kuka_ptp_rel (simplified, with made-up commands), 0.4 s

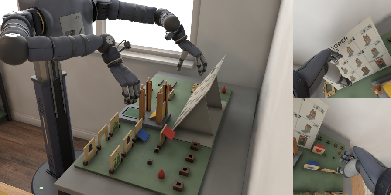R joints 94 39 -99 115 53 -78 84, 537 -117 245, -1 -2 -100, 100 -4 -1, 15, tips 15 32 124, 21 62 125, 5 62 125, -13 63 121, -28 65 110. L joints 74 48 -71 104 47 -85 67, 601 236 257, 0 0 -100, -97 -26 0, 88, tips 15 5 125, 21 -97 127, 4 -99 125, -12 -100 122, -28 -100 105. Torso joints 764. Base. Camera 1153 -872 784, -51 71 -48, 81 59 2

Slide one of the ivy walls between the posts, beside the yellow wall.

R: PTP_REL {A1 -0.08, A2 -0.17, A3 0.05, A4 -0.30, A5 0.04, A6 0.26, A7 -0.29}
R: GRIP(15.4)
L: PTP_REL {A1 -0.10, A2 0.31, A3 0.07, A4 0.04, A5 0.07, A6 0.19, A7 -0.20}
L: GRIP(88.5)
SET_base({forward 0.0, left 0.0, turn_left -4.31})
